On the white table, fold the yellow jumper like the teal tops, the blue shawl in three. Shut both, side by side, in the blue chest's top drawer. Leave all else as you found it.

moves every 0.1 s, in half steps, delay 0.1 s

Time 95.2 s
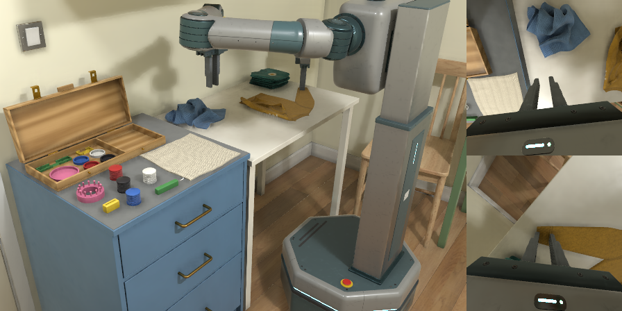C527 R587693815500600501492501400026e667596813 L478643678499600500563501578026e472572593

hold
hold
hold
hold
hold
R500502500
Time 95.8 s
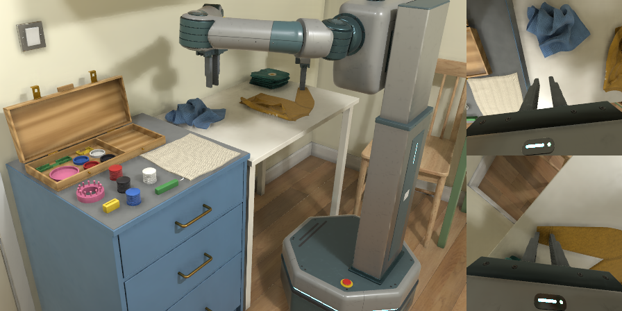C527 R587693815500600500492500400026e668596813 L478643678499600500563501578026e472572593

R500502497500500500494
hold
R501504494500500500495
R501504494
R501504492500500500494
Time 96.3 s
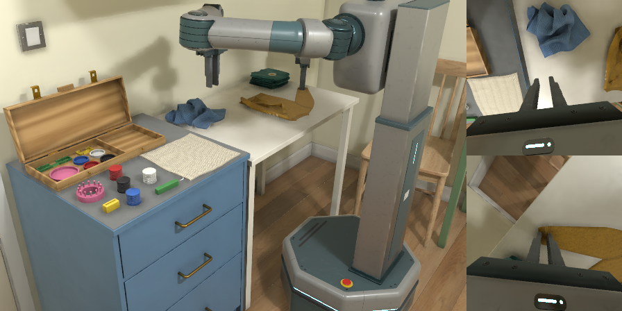C527 R587693815500600501492501400016e667596813 L478643678499600500563501578026e472572593

R501504492
R501504492500500500497
R501504492
R502504490
R502504490
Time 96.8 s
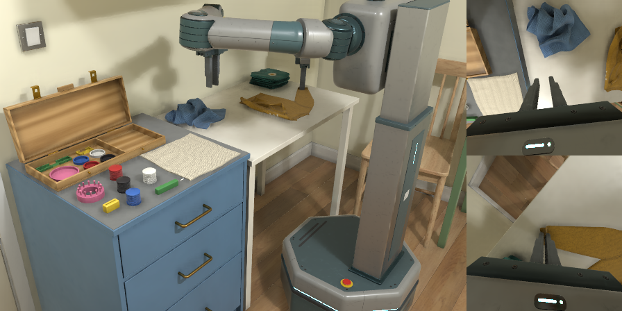C527 R587693814500600501492501400005e667596813 L478644678499600500563501578026e472572593

R501504492
hold
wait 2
R501494492497500500500
R500482487497502500500
R495468481497506500500
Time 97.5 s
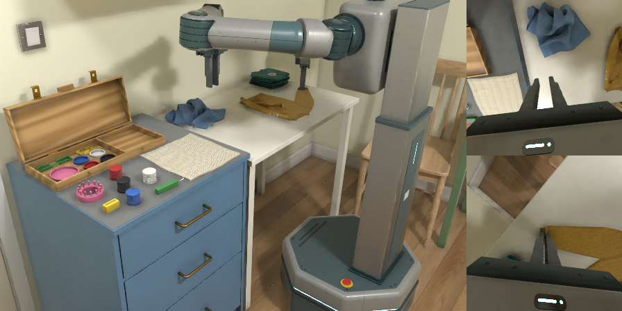C527 R587693812500600500492500400005e667596813 L478644678499600500563501578026e472572593

R490456478498510501500
R483452473498520501500
R479454471500532500500
R475460466499538498500
R474468464499540498500
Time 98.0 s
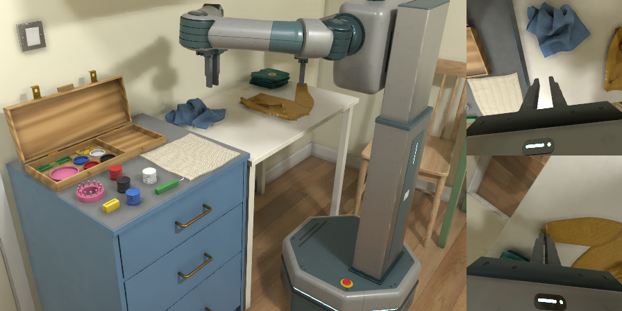C527 R584684807500600500478500403005e665594813 L478643678499600500563501578026e472572593

R471478464500540500500
R471486464500540500500
R470492463500540500500
R470496463500540500500e458502503
R469498461500538500500
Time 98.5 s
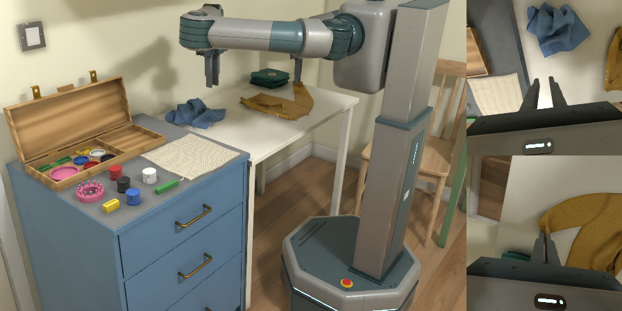C527 R577680799500600499448499414005e658594814 L478643678499600500563501578026e472572593

R469496461500540500500
R469496461500540500500
R469496461500540500500
R467498459500536500500
R466498458500532500500
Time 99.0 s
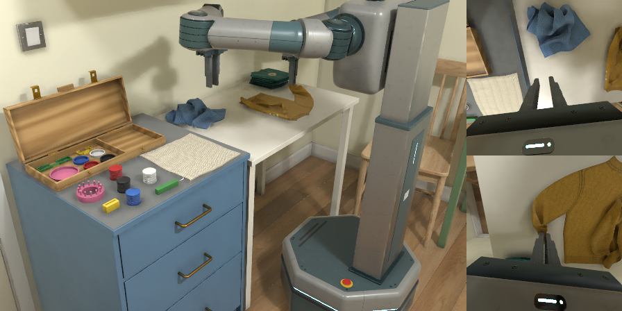C527 R570680791500600499425500434005e649596814 L478643678499600500563501578026e472572593

R463498458500528500500
R463500458500526500500
R462500456500524500500
R464500455498522501500e444508491
R461498454498522501500e444504491
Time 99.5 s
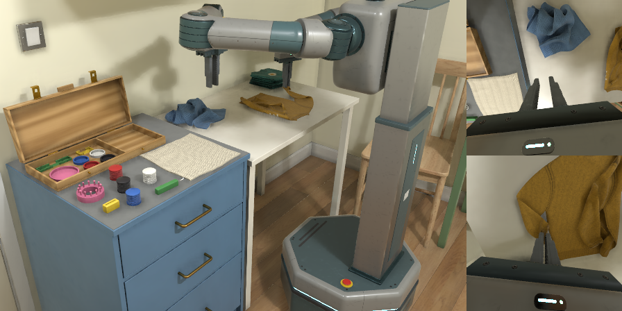C527 R561680781500600499412500452005e638599813 L478644678499600500563501578026e472572593

R461500454500522500500
R461500454500522500500
R462500453500522500500
R464500455500520500500
R464500455500518500500
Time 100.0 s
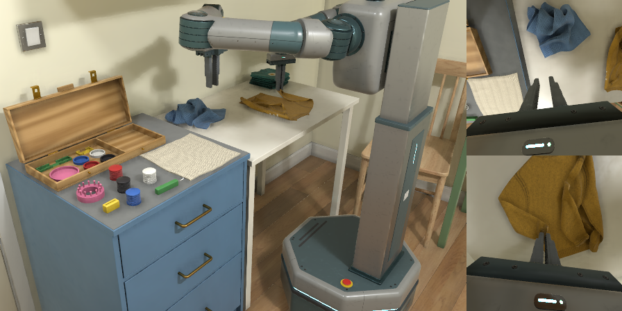C527 R552680771500600499405500468005e626600810 L478644678499600500563501578026e472572593

R462500456501514502500
R461498454
R462498456500506500500
R464498455500504500500
R464500455498506501500
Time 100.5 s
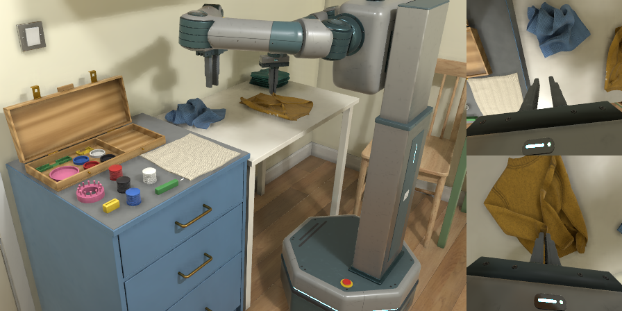C527 R543680761500600499403500476005e614603806 L478644678499600500563501578026e472572593

R464500455
R464500455500504500500e447502476
R464498455500504500500
R464498455500504500500
R464498455
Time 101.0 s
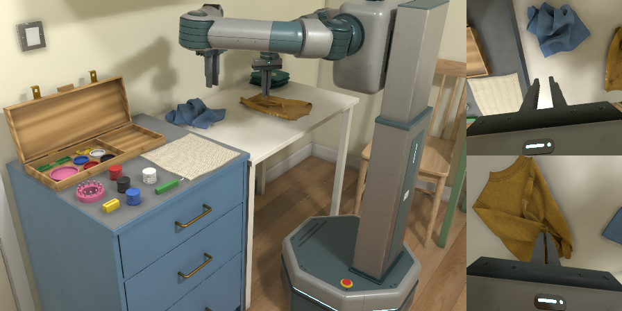C527 R535680752500600499402500479005e604603801 L478644678499600500563501578026e472572593

R465500454
R465500454
R465500454
R466500455
R473500463
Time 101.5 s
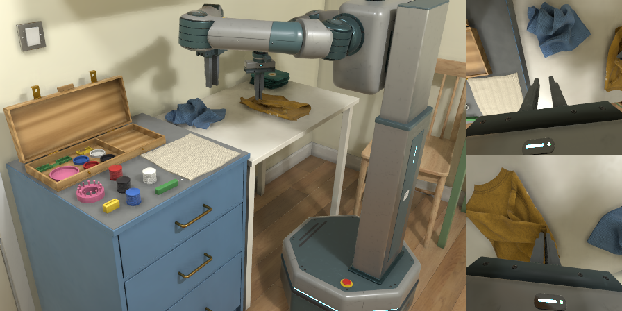C527 R526681741500600499402500480005e591605793 L478644678499600500563501578026e472572593

R480498472
R490498485
R497498493
hold
hold
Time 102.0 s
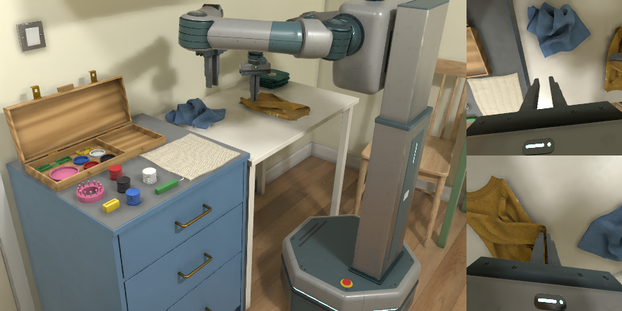C527 R522681736500600499402500480005e588606790 L478644678499600500563500578026e472572593

hold
hold
hold
R505498503
hold
hold
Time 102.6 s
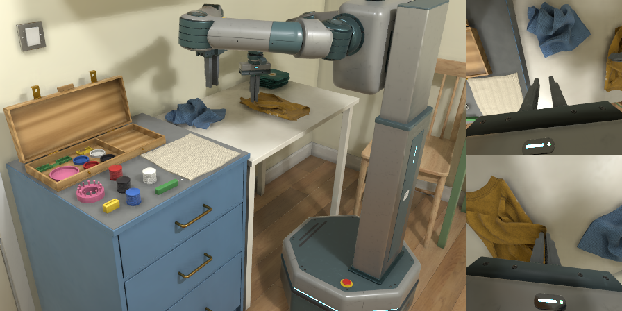C527 R522681736500600499402500480005e588606791 L478644678499600500563500578026e472572593

hold
hold
R498500494
R493500485500502500500
R487502474
R482502468501502502500
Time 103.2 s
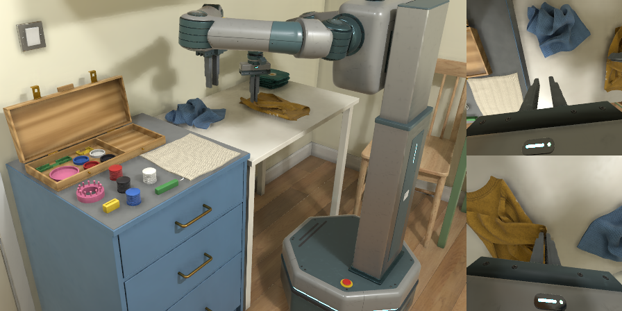C527 R521681735500600499402500481005e586606789 L478644678499600500563500578026e472572593

R478504464
R478502464
R482502471
R485500478
R493500488
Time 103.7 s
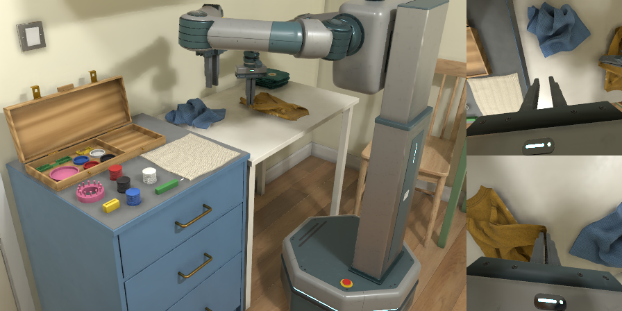C527 R517682728500600500402500481005e580607783 L478644678499600500563500578026e472572593

hold
hold
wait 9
R503498500502500499500
hold
hold
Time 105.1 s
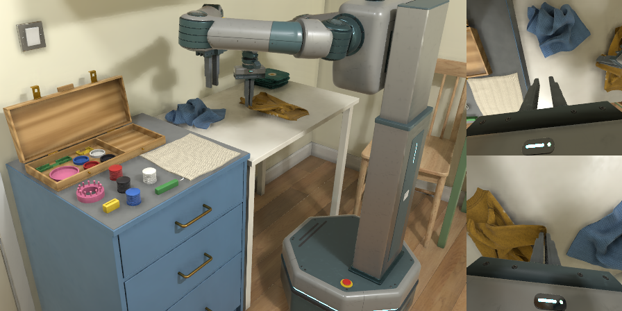C527 R516682727500600500402500481005e579607782 L478644678499600500563500578026e472572593

R503494500500494500500
R504490505500486500500
R505484509500474500500
R507482512500466500500
R508480514498462501500e507480512
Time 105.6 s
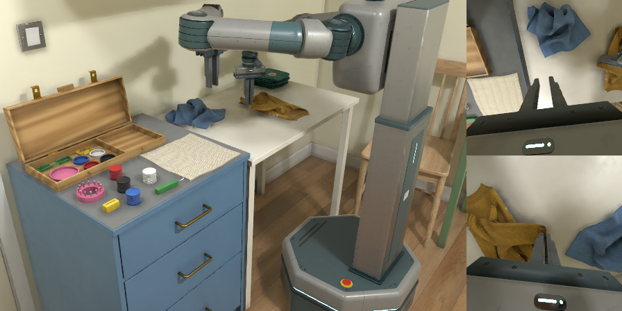C527 R516681728500600500404501471005e580605783 L478644678499600500563500578026e472572593

R510482515498460501500e508478514
R509484518500460500500
R508488519500460500500
R509490521500460500500
R510492522500460500500
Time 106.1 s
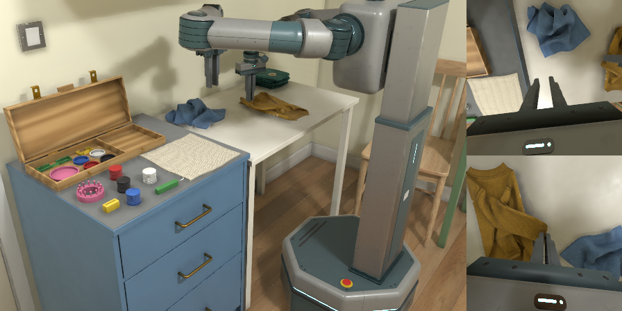C527 R517678731500600500418500443005e582601787 L478644678499600500563500578026e472572593

R512494524500460500500
R512494524500460500500
R511494527500458500500
R511496527500458500500
R513496528500460500500
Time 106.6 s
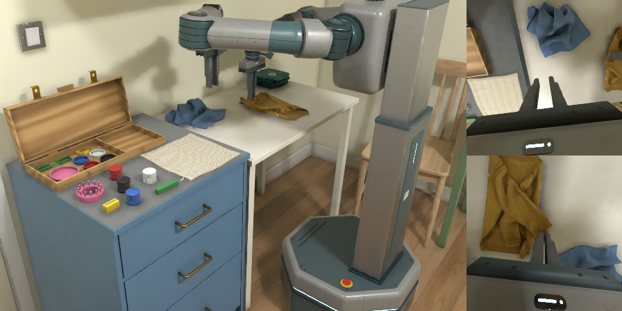C527 R519676737500600500440500420005e586599790 L478644678499600500563500578026e472572593

R513496528500460500500
R514496530500460500500
R514496533500460500500
R514498533500460500500
R512498534500460500500
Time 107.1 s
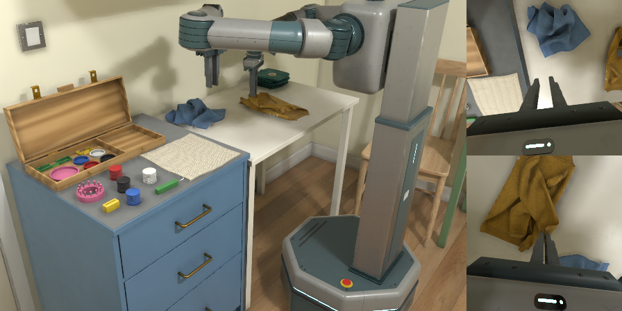C527 R522676744500600500468500405005e590597794 L478644678499600500563500578026e472572593

R514500533500460500500
R513502536500460500500
R516504539500460500500
R514506540500460500500
R514508540500460500500
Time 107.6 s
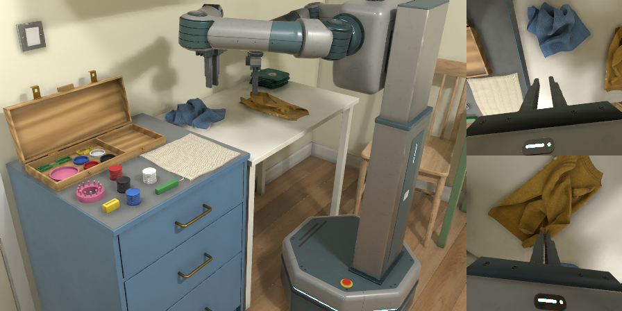C527 R524677751500600500499500400005e595596797 L478644678499600500563500578026e472572593

R514508540500460500500
R514510540500460500500
R513514541500460500500
R513520541500462500500e519500511
R513526541501464502500
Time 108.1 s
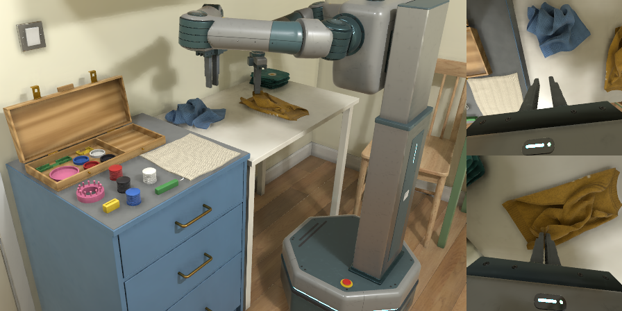C527 R527680761501600500530500405005e601597800 L478644678499600500563500578026e472572593

R510526535501470502500
R508522527500476500500
R507512515500486500500
hold
R503500500
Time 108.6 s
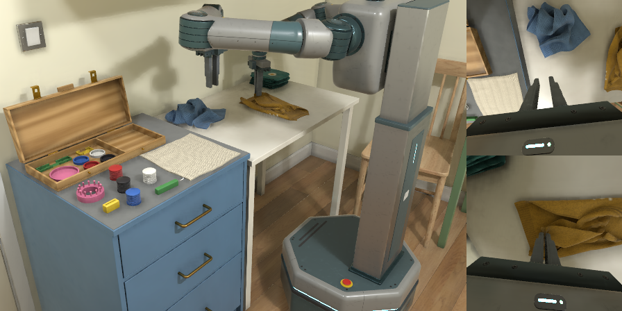C527 R528685767500600501548500412005e603597802 L478644678499600500563500578026e472572593

hold
hold
R501502502
R500506503
R500510503
R497514503498500501500
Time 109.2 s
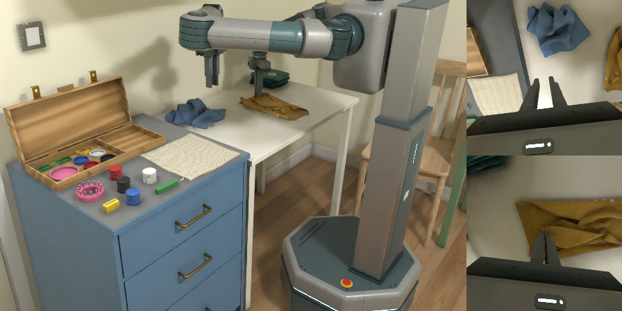C527 R528686767500600501548501412005e603598802 L478644678499600500563500578026e472572593

R498516504
R498516504
R500514503
R498510501500498500500
hold
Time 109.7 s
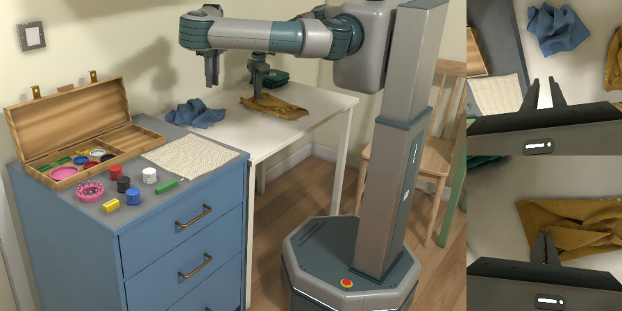C527 R527689768500600500548500412005e603600801 L478644678499600500563500578026e472572593

hold
hold
hold
R503498500
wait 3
R501500504500502500507
R499498508500502500524
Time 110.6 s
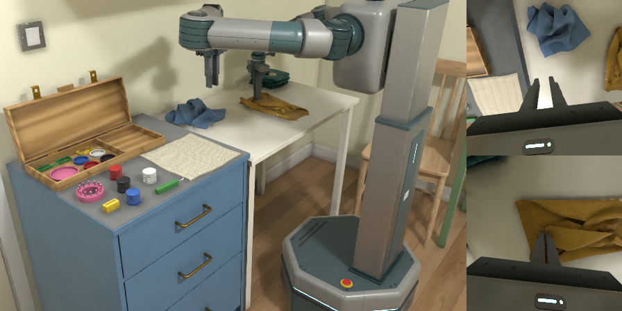C527 R527690768500600500549500413009e603601801 L478644678499600500563500578026e472572593

R497496513
R496490514
R496480511
R498472507
R501466504500504500500
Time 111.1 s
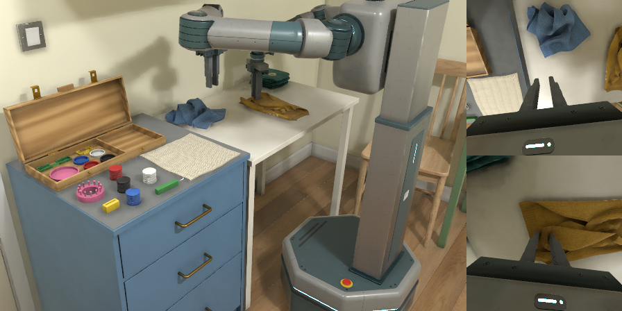C527 R526688771500600500548500412029e603599801 L478644678499600500563500578026e472572593

R504466502500508500500
R505468503500514500500
R504468505500516500500
R505468506500516500500
R505468506500516500500
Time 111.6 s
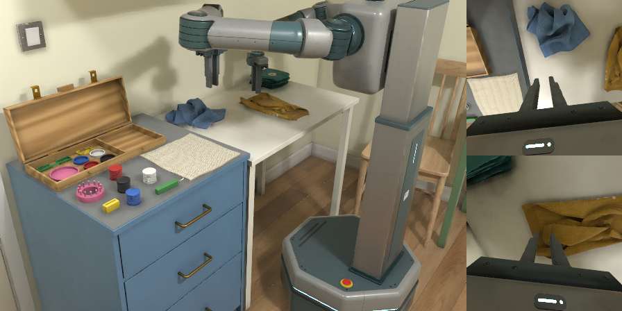C527 R526681772500600500541500409029e604595803 L478644678499600500563500578026e472572593

R505474503500514500500
R505480503500512500500
hold
hold
hold
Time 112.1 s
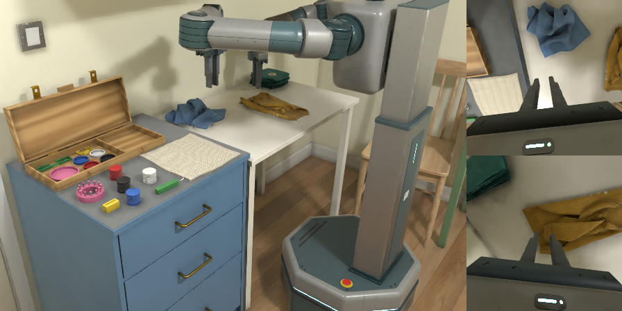C527 R527676772500600500532500405029e605594803 L478644678499600500563500578026e472572593

R502496506500506500500
R504494512500514500503
R509492521500524500500
R511494527500532500500
R513494528501536502500
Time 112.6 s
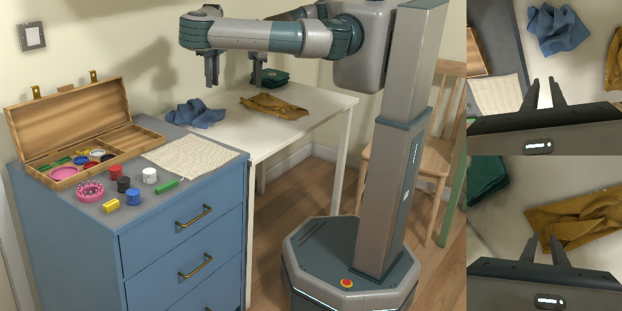C527 R528676775500600500523500403032e607593804 L478644678499600500563500578026e472572593

R513494528501538502500
R511494527500538500500
R513496528500538500500
R513498526500538500500
R512498524500538500500
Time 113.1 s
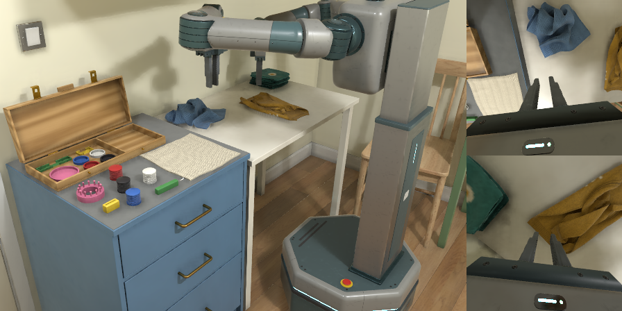C527 R530675782500600500493500400032e611593806 L478644678499600500563500578026e472572593

R512498524500538500500e508496504
R512498524500538500500
R510500522500538500500
R511504520500538500500
R512510518500538500500
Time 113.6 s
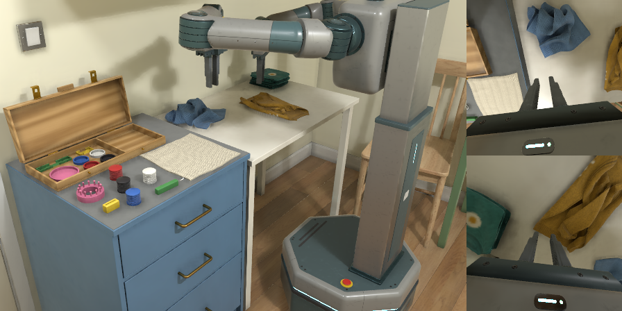C527 R532675787500600500464500407032e614593807 L478644678499600500563500578026e472572593

R512516518500538500500
R512520518500538500500
R511522517501538502500
R508520514501532502500
R506516511500524500500
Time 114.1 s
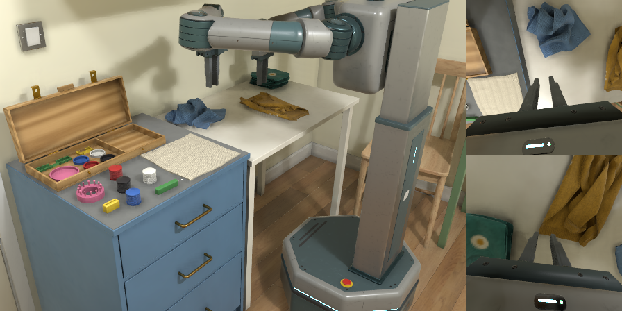C527 R534679791500600500438500421032e617596808 L478644678499600500563500578026e472572593

R504508505500514500500
hold
hold
hold
hold
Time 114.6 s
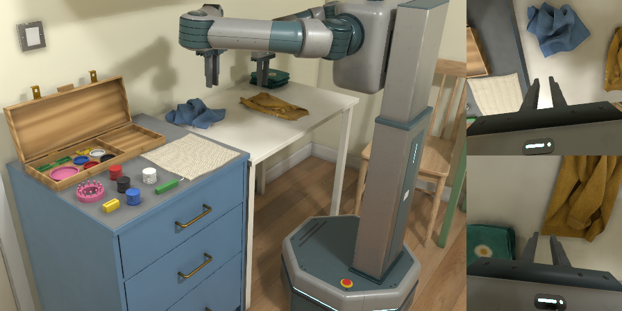C527 R534681792500600500432500427032e617597808 L478644678499600500563501578026e472572593

hold
R503510500
R503520500
R504528499
R506528501
R504528502
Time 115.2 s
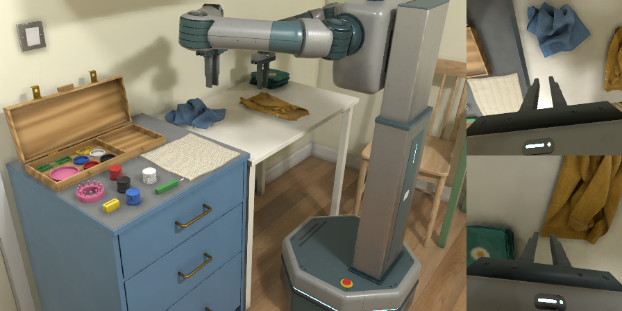C527 R535685792500600500432500427032e617599807 L478644678499600500563501578026e472572593

R504526502
R503518500
hold
hold
hold
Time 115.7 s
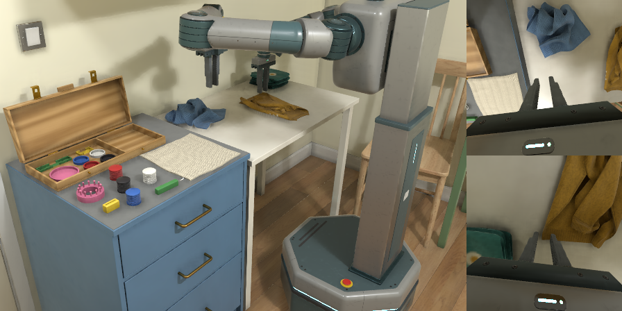C527 R535689792500600500432500427032e617601807 L478644678499600500563501578026e472572593

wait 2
R502500499
R502504499
R502508499
R503512500
R503512500
R502512499
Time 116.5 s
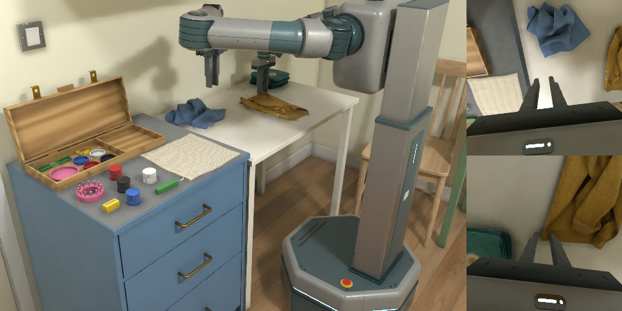C527 R535691792500600500432500427032e617602807 L478644678499600500563501578026e472572593

R502512499
R502512499
R503512500
R502498499
R503498500
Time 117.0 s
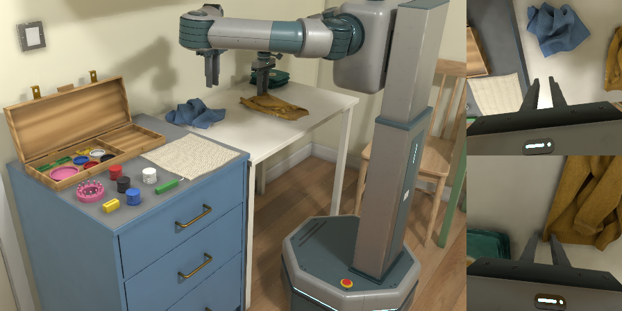C527 R535693792499600500432500427032e617603806 L478643678499600500563500578026e472572593

hold
hold
hold
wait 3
R502502499502500499492
R500502497
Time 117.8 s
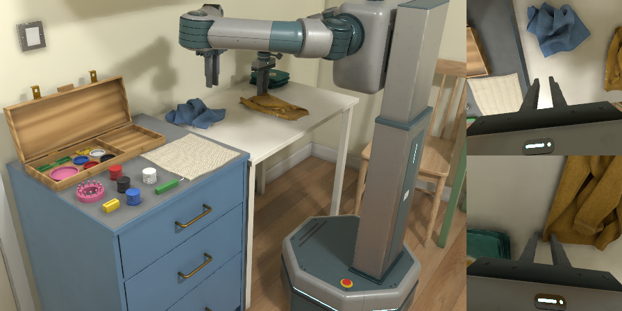C527 R535693792500600500432500427032e616603806 L478644678499600500563501578026e472572593

R498502494500500500491
R497502493
R497500493500500500492
R495502491
R495502491500500500495
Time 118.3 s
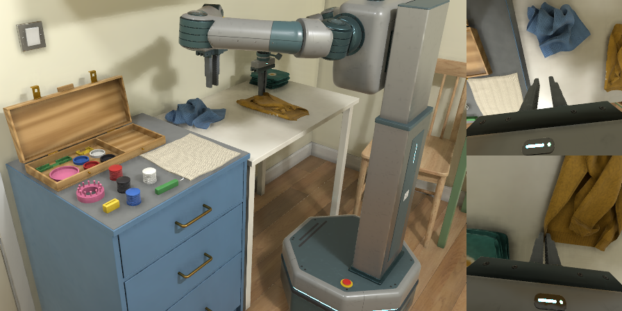C527 R534693791500600500432500427006e615603806 L478644678499600500563501578026e472572593

R494502492
R495502491
hold
R499502496
hold
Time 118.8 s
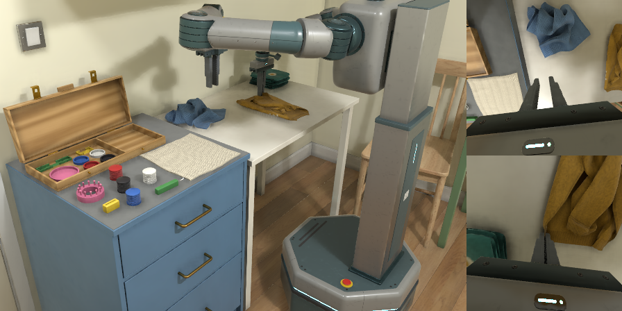C527 R533693790500600500432500427003e614604805 L478644678499600500563501578026e472572593

hold
R500496497502498499500
R500490497503498497500
R498482494505500493500
R497476493508500491500
R494476489514500489500
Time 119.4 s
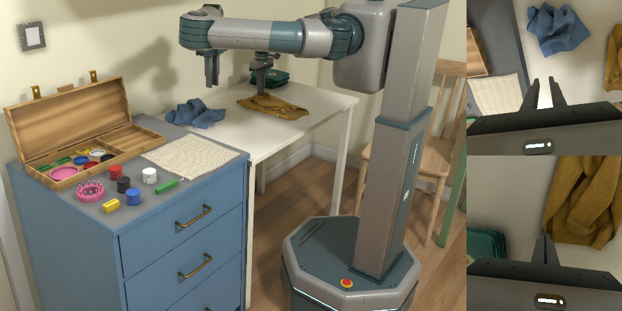C527 R533692790502600502432502427003e613603805 L478644678499600500563501578026e472572593

R491478489519500485500
R489482486522500482500
R487486484523500481500
R487490484523500481500
R490496485522500482500
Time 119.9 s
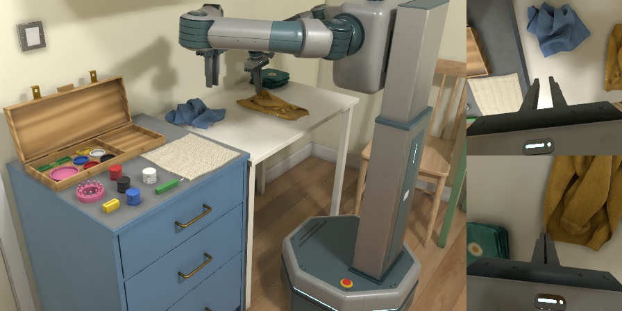C527 R530687787514598517434522428003e598599798 L478644678499600500563501578026e472572593

R490498485522500482500
R489498486525500483500
R489498486525498483500
R490498488523498481500
R490500488522500482500
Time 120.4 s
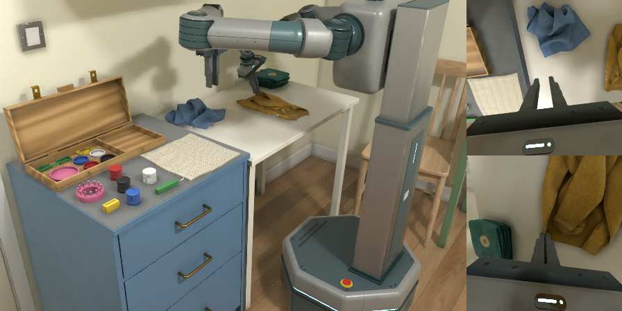C527 R527687784527590534438543434003e583599788 L478644678499600500563501578026e472572593

R492502486522500482500
R493506488523500484500
R494508489523500484500
R495508491519500485500
R497506493514500489500
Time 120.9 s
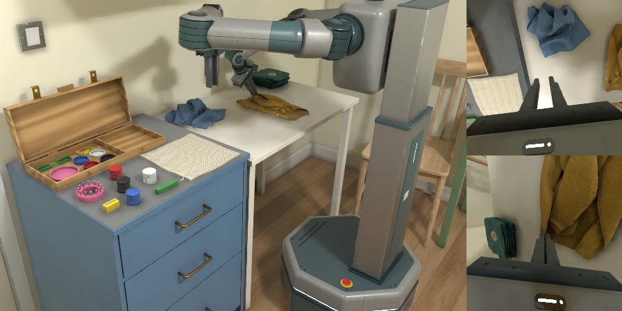C527 R525689781539579548445562443003e571603775 L478644678499600500563501578026e472572593

R497502497509498492500
hold
hold
hold
R504496502500502503510
